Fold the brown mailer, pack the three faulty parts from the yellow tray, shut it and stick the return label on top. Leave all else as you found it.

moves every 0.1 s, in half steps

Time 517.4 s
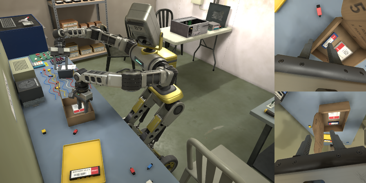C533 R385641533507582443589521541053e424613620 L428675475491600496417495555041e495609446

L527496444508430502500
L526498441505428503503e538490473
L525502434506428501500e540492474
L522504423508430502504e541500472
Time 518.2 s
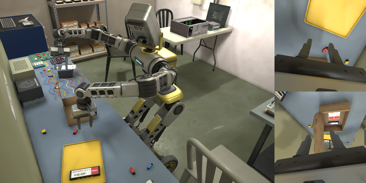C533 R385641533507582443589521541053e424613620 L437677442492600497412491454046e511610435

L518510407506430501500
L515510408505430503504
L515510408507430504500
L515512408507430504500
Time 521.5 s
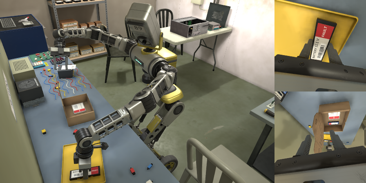C533 R385641533507582443589521541053e424613620 L446696392490599498521500402042e510626432

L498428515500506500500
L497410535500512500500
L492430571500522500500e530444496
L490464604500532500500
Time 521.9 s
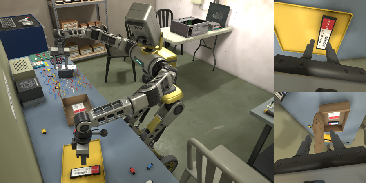C533 R385641533507582443589521541053e424613620 L445680400489599498512500401032e515616431

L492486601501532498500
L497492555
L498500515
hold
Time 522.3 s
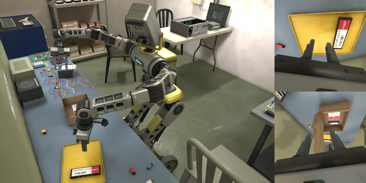C533 R385641533507582443589521541053e424613620 L443678414490599500498500400032e518613431

L501504489500498500516
L506520444500486496500
L508538404501474494523
L507542405501474494500
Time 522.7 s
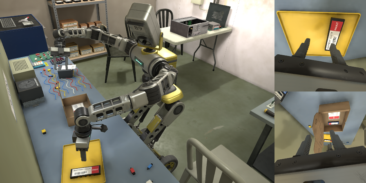C533 R385641533507582443589521541053e424613620 L444682403493600500508500400057e514617431

L506528432500480496500
L503512465
L500504488
L499500497
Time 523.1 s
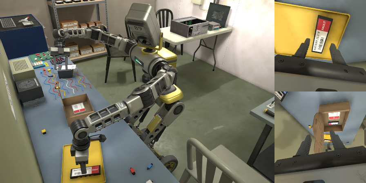C533 R385641533507582443589521541053e424613620 L445686394495600500517500401057e508622434

hold
L500508500
L502532501
L503556502
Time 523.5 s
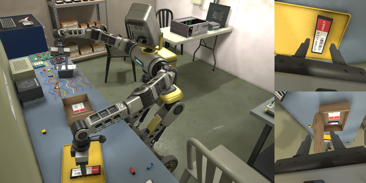C533 R385641533507582443589521541053e424613620 L445689394495600499516500401057e508623433

L502554501
L500538500
hold
L500506500
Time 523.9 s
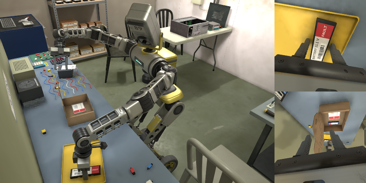C533 R385641533507582443589521541053e424613620 L446697394495600499517500401057e507628433

L500500500500500500478
L500500500
hold
hold
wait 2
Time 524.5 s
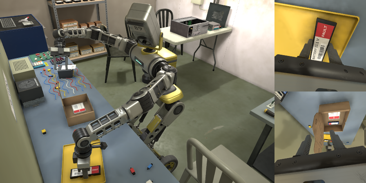C533 R385641533507582443589521541053e424613620 L446697394495600499517500401042e507628433

L500482500500500500490
L501460503
L498428515500504500500
L498410533500510500500
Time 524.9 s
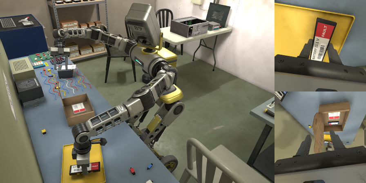C533 R385641533507582443589521541053e424613620 L445689395495600499515500401042e509623433

L493426570500522500500
L489460602500532500500e531452494
L489482618501538498500e521462500
L490486620501538498500e511470504
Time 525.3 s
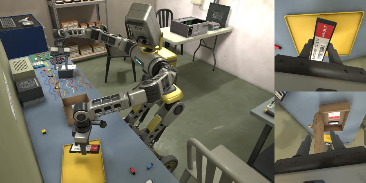C533 R385641533507582443589521541053e424613620 L443679414495600500494500400042e515613432

L489486622500538500500e502478505
L487484621502538501500e492478509
L487486621502538501500
L485486620502538501500
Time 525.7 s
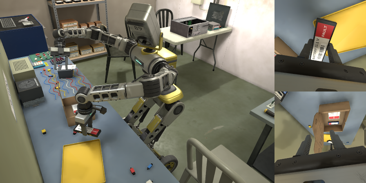C533 R385641533507582443589521541053e424613620 L441676440495600501467500406042e515608434

L481490620501540498500
L473492618501540498500
L462500614500542500500
L450504610502542501500e430496552
